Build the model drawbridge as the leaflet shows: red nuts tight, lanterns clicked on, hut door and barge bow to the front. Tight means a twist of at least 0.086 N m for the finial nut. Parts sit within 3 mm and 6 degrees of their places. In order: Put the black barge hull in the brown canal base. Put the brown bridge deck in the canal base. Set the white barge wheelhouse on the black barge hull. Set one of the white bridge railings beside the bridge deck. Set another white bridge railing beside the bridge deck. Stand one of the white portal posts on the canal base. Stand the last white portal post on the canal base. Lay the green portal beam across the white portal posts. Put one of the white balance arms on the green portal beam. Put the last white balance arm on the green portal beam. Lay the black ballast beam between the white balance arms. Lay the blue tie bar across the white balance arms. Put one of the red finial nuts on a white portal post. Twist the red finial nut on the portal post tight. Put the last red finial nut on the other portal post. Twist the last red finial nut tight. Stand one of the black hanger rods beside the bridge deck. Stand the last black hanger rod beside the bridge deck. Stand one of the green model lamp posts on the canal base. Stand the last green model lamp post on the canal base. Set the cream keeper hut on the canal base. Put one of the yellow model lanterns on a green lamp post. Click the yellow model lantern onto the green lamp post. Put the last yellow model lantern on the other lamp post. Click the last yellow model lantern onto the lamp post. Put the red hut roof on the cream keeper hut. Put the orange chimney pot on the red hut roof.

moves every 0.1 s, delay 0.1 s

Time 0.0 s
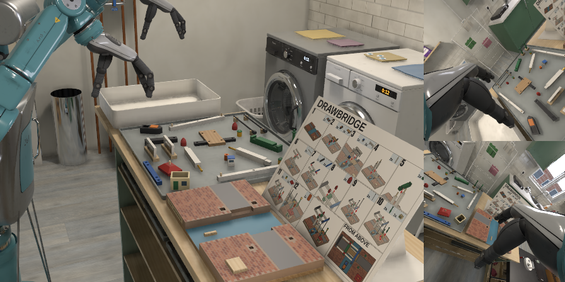C524 R451594531500600500599500515096t515488623i521606624m504606625e395592481 L465587649500600500401500485096t515512623i521394624m504394625e399574693

hold
R500495504500499500500t500506501i500494501m500494500 L499494502499501500500
R500487511500497500500t500511501i500489501m500488500 L497485504499503500500
R499492525500493500500t500511501i500488501m500488500 L493487511497506501500
R499508539500489500500t500512500i500488500m500488500 L488498520495511501500
R500521548500486500500t500512500i500489500m500488500 L486508526493514502500
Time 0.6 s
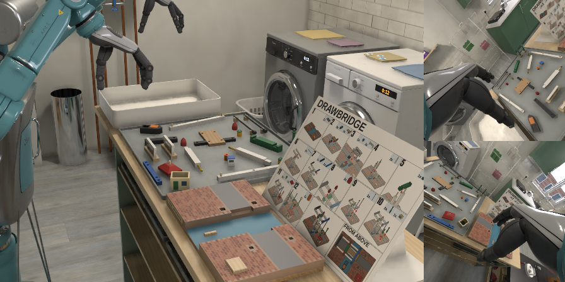C524 R451591538500600500597500523080t515499624i521593626m504594625e398588484 L463582652499600497400499492096t515512623i521394624m504394625e398573695

R500524551500485500500t500512500i500489500m500488500e514497511 L485512527492515502500
R499524550501486500500t500512500i500489500m500488500e515496513 L484513526492515502500
R499524550501486500500t500505500i500498500m500499500e517495516 L484512527492515502500
R499525550501485500500t501514498i500492499m500496499 L484512527492515502500
R499525550501485500500t500501500i500498500m500497500 L485513527493515502500
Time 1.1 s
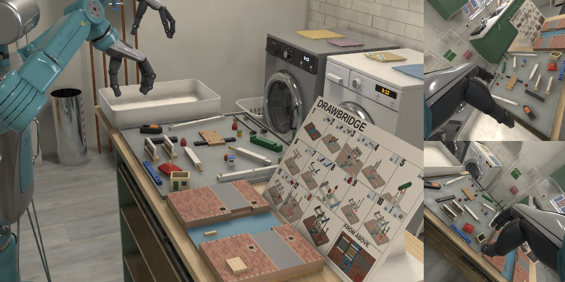C524 R451604566500600499588500548051t515515624i521580626m504581625e406586491 L455589666493598483402497521096t515512623i521394624m504394625e391585713

R499524550500486500500t500505500i500494500m500496500 L485513526493515502500
R500524550500486500500t501513498i500490498m500493499 L485512526492515502500
R500524550501486500500t500498500i500501500m500499500e522499530 L485512527492515502500
R500524550501485500500m500501500e521500531 L485513526493515503500e488514511
R499524550501485500500e522504534 L487511522494513502500
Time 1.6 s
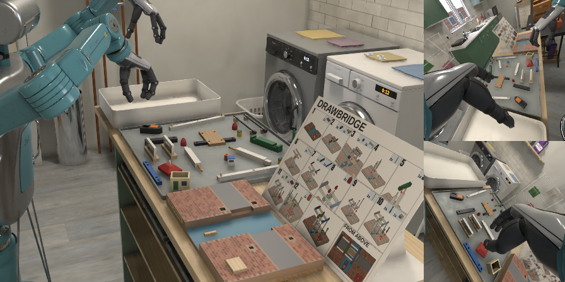C524 R452617593500600499572501570035t516523624i521573625m504575625e419585505 L446595680484595473412499548096t515512623i521394624m504394625e384597724

R499524550501486500500e521506536 L490508517495510501500
R500524550501486500500e520508539 L494506511497507501500
R500524549501486500500e518510540
R500524549501485499500 L499500501
R500524550501485499500
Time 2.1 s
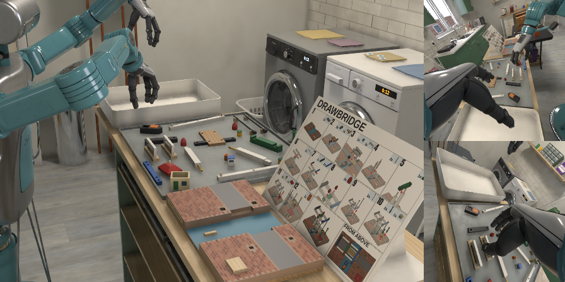C524 R452630620499600500550501587045t515517624i521577625m504577625e431589525 L442599687478593470420501560096t515512623i521394624m504394625e381600727

R500524550501486499500
R500524550500486500500
R500524550500486500500e504520549
R500524550501486499500e500521549
R500526540501488499500e498521540
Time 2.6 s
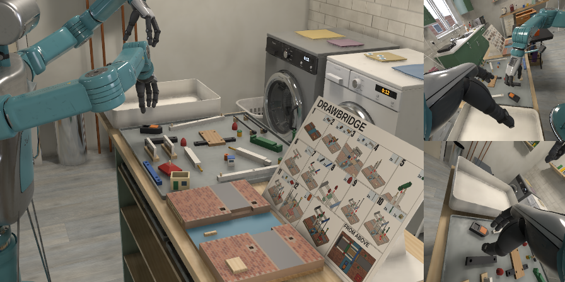C524 R452644648499600499525501597045t515517624i521577625m504577625e436599551 L442599687478593470420500559096t515512623i521394624m504394625e381601727

R500529526501492499500e498520526
R501528513
R501522504
R501514500500500500500
hold
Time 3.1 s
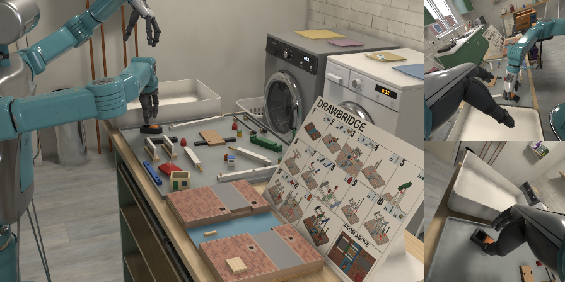C524 R452657658500600500515500599045t515517624i521577625m504577625e436609564 L442599687478593470420500559096t515512623i521394624m504394625e381600727

hold
hold
hold
R500508500
R500517501500500499500
R500517501
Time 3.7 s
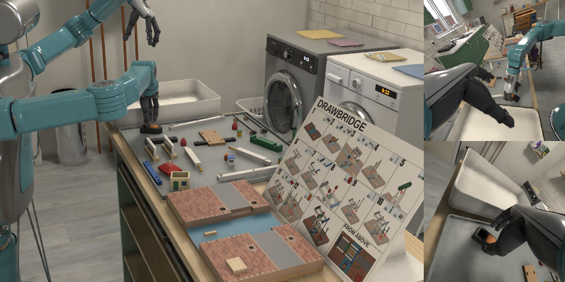C524 R452660658500600500515500599045t515517624i521577625m504577625e436610563 L442598687478593470420500559096t515512623i521394624m504394625e381600727

R500513500
R500507500
hold
hold
Rt500505500i500495500m500496500
hold
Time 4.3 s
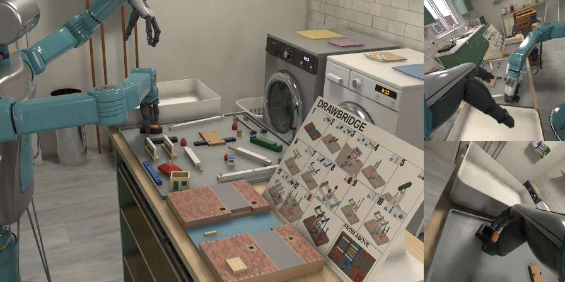C524 R452665658501600500515500599045t515517624i521577625m504577625e437613564 L442598687478593470420500559096t515512623i521394624m504394625e381600727

Rt500505500i500495500m500496500
Rt500504500i500495500m500496500
Rt500503500i500495500m500496500
Rt500503500i500495500m500496500
Rt500503500i500494500m500496500
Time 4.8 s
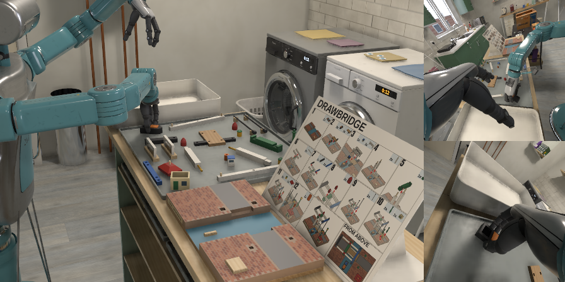C524 R452665658501600500515500599031t515523624i521569626m504570625e437613564 L442598687478593470420500559096t515512623i521394624m504394625e381600727

Rt500499500i500499500m500496500
Rm500495500
Rt500507499i500494499m500499500
Rt501516497i500490497m500499499
Rt501521495i499487496m500497498
R500497500m500496498
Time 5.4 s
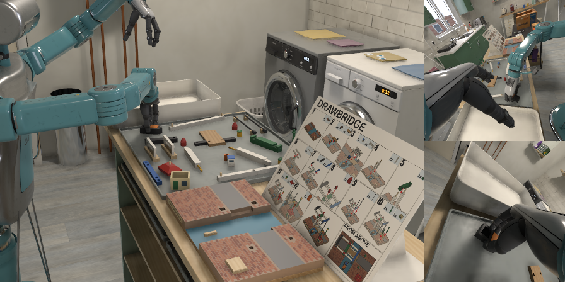C524 R452665658501600500515500599028t515523624i521566626m504567625e437613564 L442598687478593470420500559096t515512623i521394624m504394625e381600727

R500492500t502519495i499486496m500494498
R500488500
R500487500
R500490500
hold
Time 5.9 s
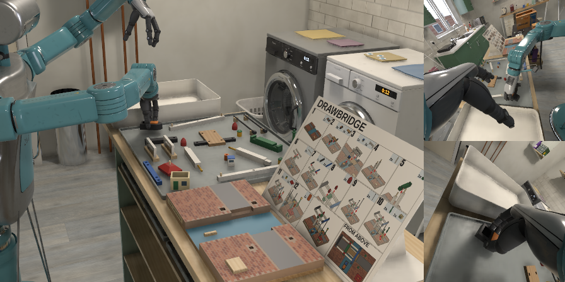C524 R452660658501600500515500599027t515524624i521566626m504567625e436611564 L442598687478593470420500559096t515512623i521394624m504394625e381600727

R500499500
hold
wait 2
R501488499e499490498
R502476496500502500500
R504473487500507500500
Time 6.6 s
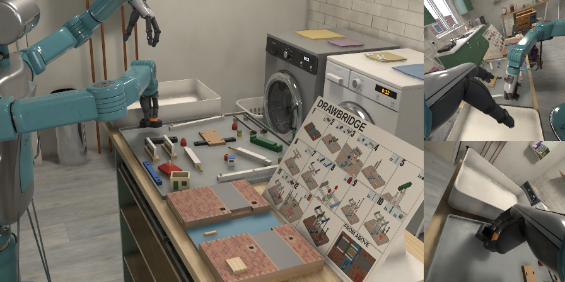C524 R452657658501600500515500599027t515524624i521566626m504567625e436609563 L442599687478593470420500559096t515512623i521394624m504394625e381601727

R507478477500511501500
R511488468500515500500
R512497463500518500500
R513500461500519500500e500487463
R513500461500518500500e498487466
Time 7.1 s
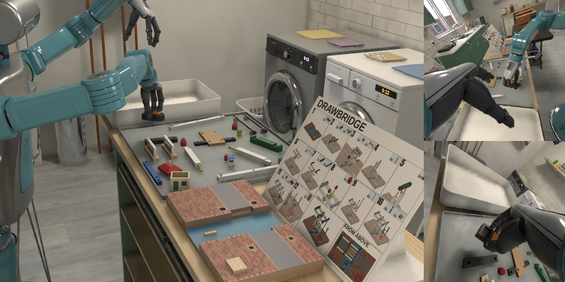C524 R456648645501600500537500593027t515524624i521566626m504567625e437601550 L442598687478593470420500559096t515512623i521394624m504394625e381601727

R513501461500518500500e497490469
R513501461500519501500e496492471
R513500461499519501500e495493473
R513501461499519500500e494494473
R513501462500519500500t503519495e493494474
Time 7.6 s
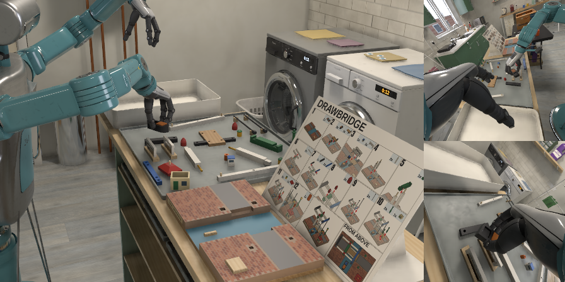C524 R463649623500600500567500574027t515524624i521566626m504567625e435596532 L442598687478593470420500559096t515512623i521394624m504394625e381601727

R513501461500519500500
R513500461499519500500
R513501461499518500500
R513500462500518500500
R513500462500519500500
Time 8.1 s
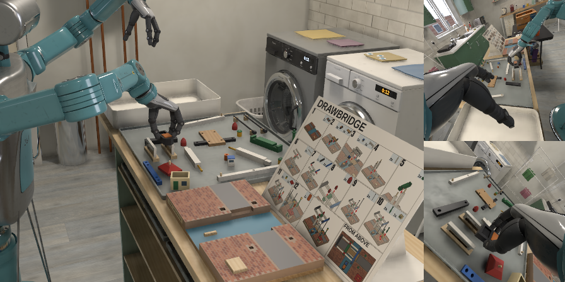C524 R470649602501600501589499546027t515524624i521566626m504567625e431594518 L442598687478593470420500559096t515512623i521394624m504394625e381601727

R513501461499519500500e491497483
R513501461499519500500
R513500462500519500500
R513501462500519500500
R513501461499519500500
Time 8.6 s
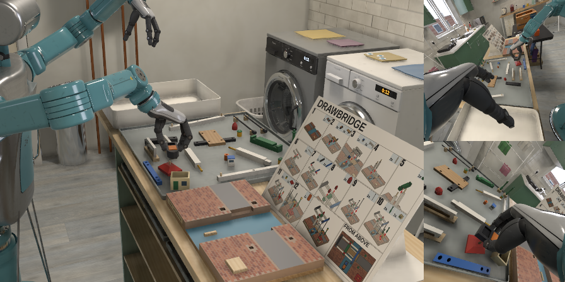C524 R476649580501600501599499512027t515524624i521566626m504567625e426595508 L442598687478593470419500559096t515512623i521394624m504394625e381601727

R513501461499518501500e492499488
R513501461500518500500
R513500461500519500500
R513501462499519500500
R513501462499519500500
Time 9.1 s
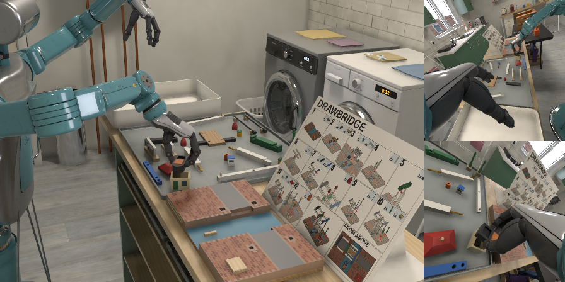C524 R483650559500600501597500477027t515524624i521566626m504567625e421596501 L442598687478593470420500559096t515512623i521394624m504394625e381600727

R513500462500519500500
R513500461500519500500e495500494
R513501461499518500500e496498496
R513501462499518500500
R513501461500519499500
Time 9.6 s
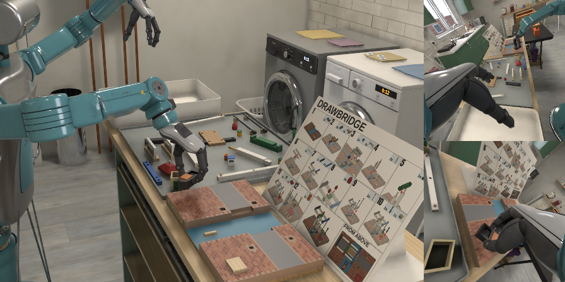C524 R490650537500600500583500444027t515524624i521566626m504567625e419597497 L442599687478593470419500559096t515512623i521394624m504394625e381601727

R513501461500519499500
R513500461499519500500
R513500462499519500500
R513501462500519500500e505501505
R513502463500518500500e505501507
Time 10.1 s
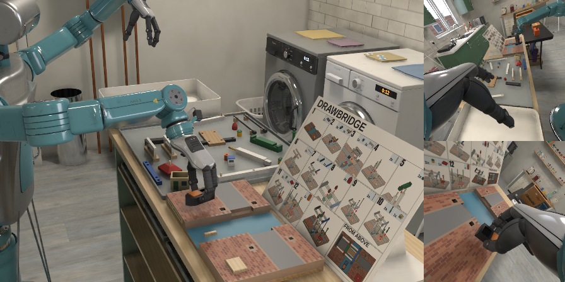C524 R496651516500600500558500418027t515524624i521566626m504567625e420600497 L442598687478593470420500559096t515512623i521394624m504394625e381601727

R511507467499516499500e507505507
R508514475499512499500e508508506
R505517486499507500500e505509504
R502517495e502507501
R500513500
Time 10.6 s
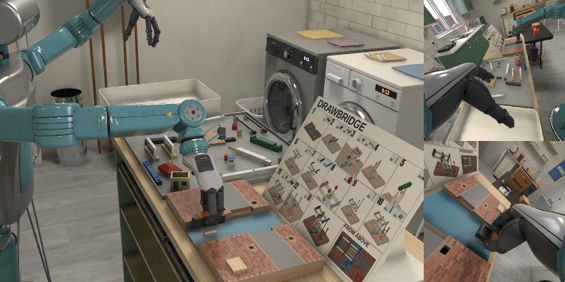C524 R501656500500600500535500406027t515524624i521566626m504567625e423603500 L442599687478593470419500559096t515512623i521394624m504394625e381601727

R499509500
R500505500
hold
hold
hold
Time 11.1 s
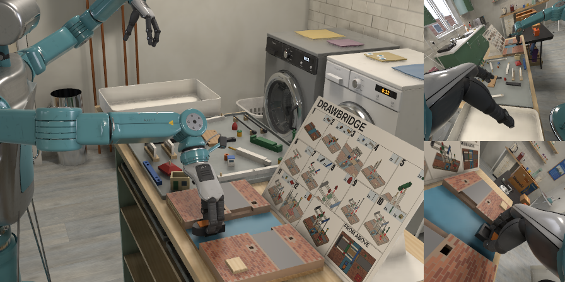C524 R501660500500600499535499406027t515524624i521566626m504567625e423604500 L442598687478593470420500559096t515512623i521394624m504394625e381601727

hold
R499499500501499499500
R499500500502498499500
R499501500
R500502500
R500504500
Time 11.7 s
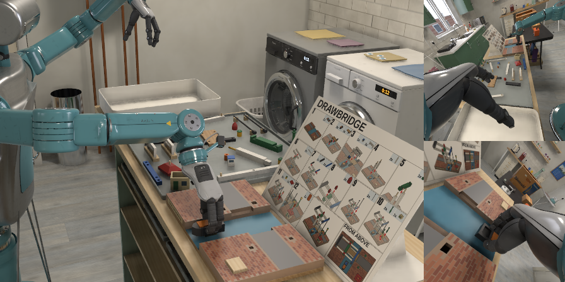C524 R501660500501600501536501407027t515524624i521566626m504567625e422604499 L442598687478593470420500559096t515512623i521394624m504394625e381601727

R500505500
R500505500
R500503500
R500503500
R500504500
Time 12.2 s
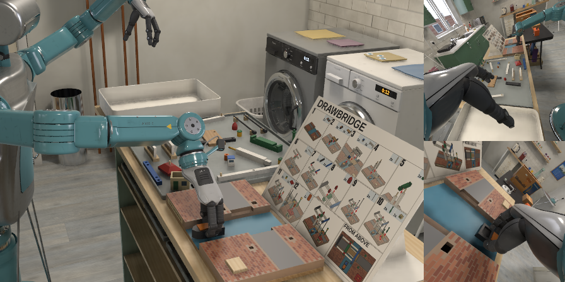C524 R501662500501600501536501407027t515524624i521566626m504567625e422605499 L442598687478593470420500559096t515512623i521394624m504394625e381601727

hold
hold
hold
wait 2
Rt501510498i500493498m500498499 L505493497501498500500t500495501i500505501m500506500
Rt500499500i500499500m500499500 L511489492502495500500t500489501i500511501m500511500
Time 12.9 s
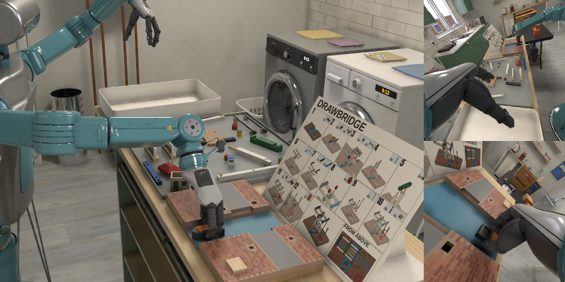C524 R501663500501600501536501407027t515524624i521566626m504567625e423606498 L442598687478593470419500559096t515512623i521395624m504394625e381601727

Ri500501500m500501500 L520502484504491500500t500489501i500512501m500512500
Rt500499500i500502500m500502500 L528520480505488499500t500488500i500511500m500512500
R500501501t500499500i500502500m500503500 L533530478506486499500t500492501i500504501m500502500
Rt500498500i500503500m500503500 L534531477506485499500t500499500i500501500m500501500
Rt500496500i500504500m500504500 L533531475506485499500t500497500i500501500m500501500
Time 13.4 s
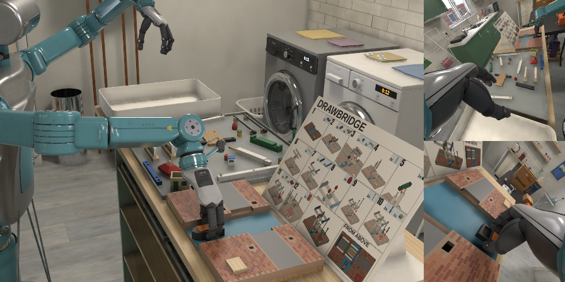C524 R501663501501600501536501407032t515522625i521569626m504569625e423606498 L456605677484595474409496541072t515496625i521409626m504408625e387600724

Rt500498500i500504500 L533531475506486498500t500486500i500508500m500506500
Ri500504500 L533532476506486498500t499500500i500499500m500502500e518501486
Rt500501500i500502500 L533532476506485498500t500498500i500501500m500502500e519498483
L533531476506485498500t500506499i500498499m500499500
R500498500 L534531476506485499500
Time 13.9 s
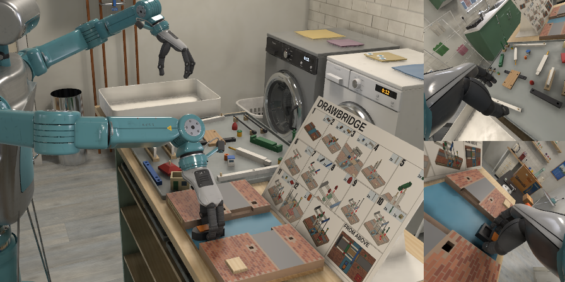C524 R501663501501600501536501407038t515520624i521574626m504573625e423606499 L474622664492598483401495515065t515492625i521412626m504411625e397600716

R500489500 L534532476506485499500
R500477500500499500500 L534532476506485498500
R498472502500497500500 L533531476506485498500t500501500
R496472505501494500500 L533532476507486498500
R492477508503489500500 L534532476507486499500
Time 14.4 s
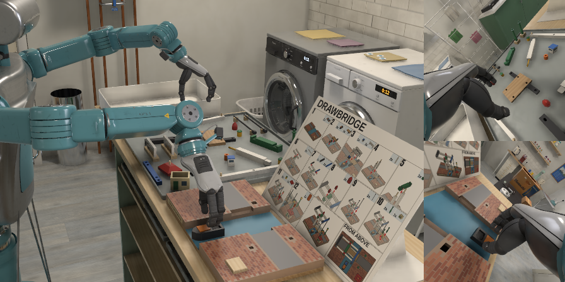C524 R500654501501600501539501408038t515520624i521574626m504573625e421603498 L492639651497600492401496487069t515495624i521412625m504411625e410603699

R490481512504484500500e483493484 L532531477506486499500
R489483514504482499500e482492484 L521532484504490498500
R488483514504481499500e483496484 L511531492502495498500
R487483515504481500500 L505525498501498499500
R488483515504482500500 L501517499e501505498
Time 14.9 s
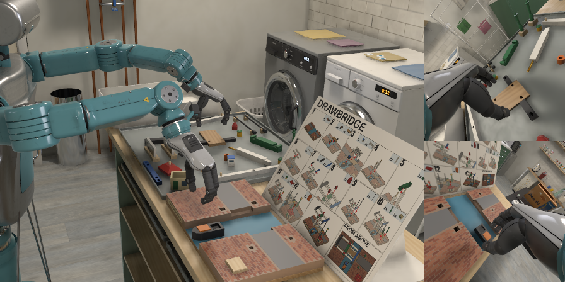C524 R495644509501600508566505425038t515520624i521574626m504573625e413599490 L504656643500600500405499470070t515495624i521412625m504411625e419610677

R489484515504482500500 L500509500
R488484514504481500500
R488484514505481500500
R489484514505482500500
R489483515504482500500
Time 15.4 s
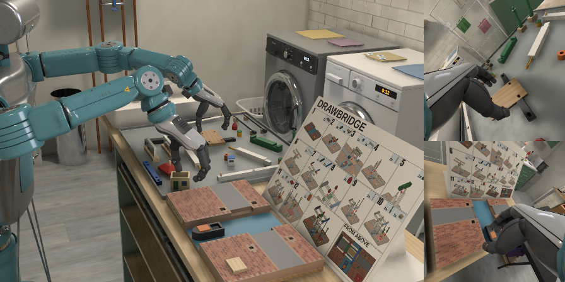C524 R488635517498599516588510453038t515520624i521574626m504573625e406599485 L504660643500600500405500470070t515495624i521412625m504411625e420611677

R488483515504481500500 L500500500
R488484515504481500500
R489484514504482500500
R489483514505482500500
R489483515505482499500
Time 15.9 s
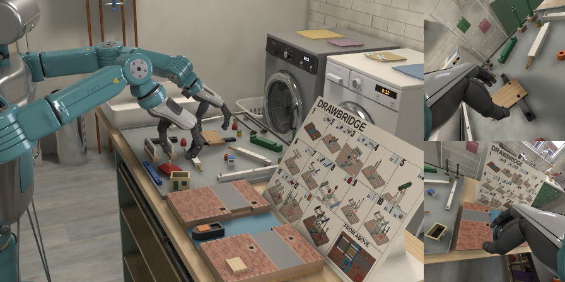C524 R482625525492598521598511487038t515520624i521574626m504573625e403600482 L504659643500600500405500470070t515495624i521412625m504411625e420611677

R489484515504482499500
R489484515504481500500
R489484515504481500500e502494503
R489484515504482500500e501493503
R488483515504482500500
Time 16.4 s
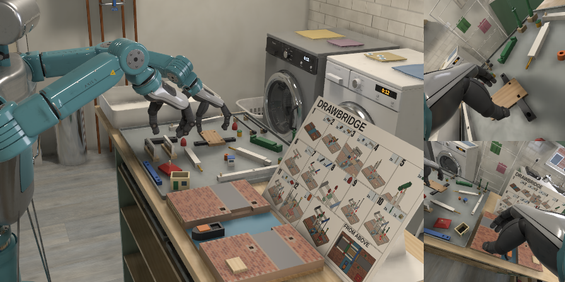C524 R476616534485596524597509522038t515520624i521574626m504573625e403599482 L504660643500600500405500470070t515495624i521412625m504411625e420611677

R489484514504481500500
R489484515505481500500
R489484515505482500500
R489483515504482500500
R489484515504482500500
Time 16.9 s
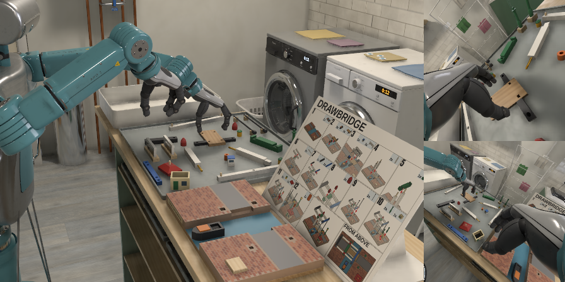C524 R469607542477594525583505555038t515520624i521574626m504573625e406596485 L504660643500600500405500470070t515495624i521412625m504411625e420611677

R488484516504482500500
R489484515504482499500
R491487512503485499500
R493491509502489500500
R496495505501494501500
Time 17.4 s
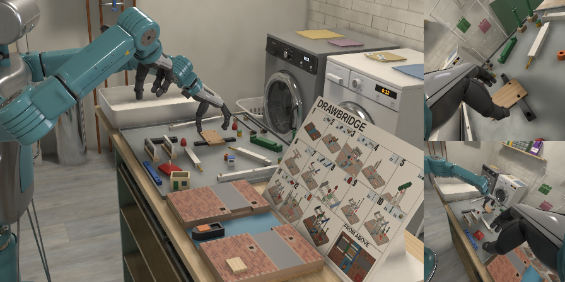C524 R464599549471593523562500578038t515520624i521574626m504573625e411594490 L504660643500600500405500470070t515495624i521412625m504411625e420611677

R499498502501498500500
Re497497499
hold
hold
R500500500 L500508500
